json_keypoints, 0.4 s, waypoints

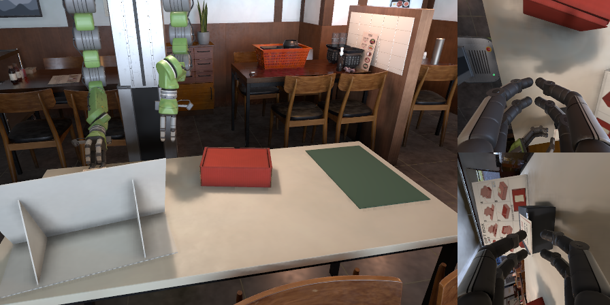R 546 -129 77, 93 9 -34, -34 -4 -94, 22, tips 19 -19 147, 18 19 146, -18 19 146, -18 -19 146. L 473 131 134, 13 -10 -99, 99 1 13, 3, tips 19 10 147, 18 -9 146, -18 -10 146, -18 10 146. Base. Camera 1632 212 622, -89 12 -44, 13 99 -1
{"right": {"points": [433.5, -139.7, 118.0, 552.9, -128.0, 96.5, 538.6, -129.8, 57.2], "thumb": [18.6, -18.6, 146.7], "index": [18.4, 19.2, 146.4], "middle": [-18.4, 18.5, 146.3], "ring": [-18.4, -18.8, 146.4]}, "left": {"points": [457.7, 143.3, 252.1, 484.4, 131.4, 135.2, 462.1, 131.2, 132.3], "thumb": [18.7, 9.7, 146.6], "index": [18.4, -8.9, 146.4], "middle": [-18.4, -10.0, 146.3], "ring": [-18.4, 9.6, 146.4]}, "base": [0.0, 0.0, 0.000]}

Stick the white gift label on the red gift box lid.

{"right": {"points": [464.7, -136.5, 114.8, 583.4, -125.0, 91.5, 570.6, -126.5, 56.0], "thumb": [18.6, -14.8, 146.7], "index": [18.4, 16.5, 146.4], "middle": [-18.4, 16.0, 146.3], "ring": [-18.4, -16.0, 146.4]}, "left": {"points": [459.1, 144.2, 251.4, 485.7, 132.2, 134.5, 463.1, 131.9, 131.6], "thumb": [18.7, 9.2, 146.7], "index": [18.4, -9.2, 146.5], "middle": [-18.4, -9.9, 146.3], "ring": [-18.4, 9.5, 146.4]}}
